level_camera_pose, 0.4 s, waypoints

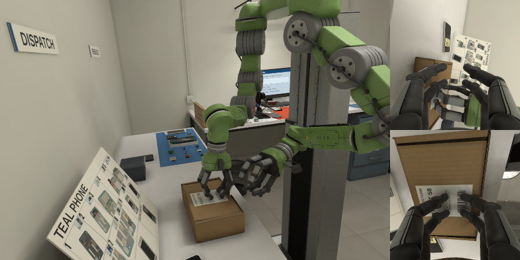R 34 436 696, -9 100 -2, 97 9 21, 21, tips 18 -20 147, 18 18 146, -18 18 146, -18 -19 146. L 134 375 629, -78 34 -53, -28 -94 -19, 30, tips 18 23 146, 18 -23 147, -18 -23 147, -18 23 147. Base. Camera 1320, -2 29 96, 100 8 0
R509609424491600498597509521021t500500500i500500500m500500500r500500500 L533594407422534447472406481030t500500500i500500500m500500500r500500500 B500500500

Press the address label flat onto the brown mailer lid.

R507601425495600499597505522045t500492500i500514501m500514501r500491501
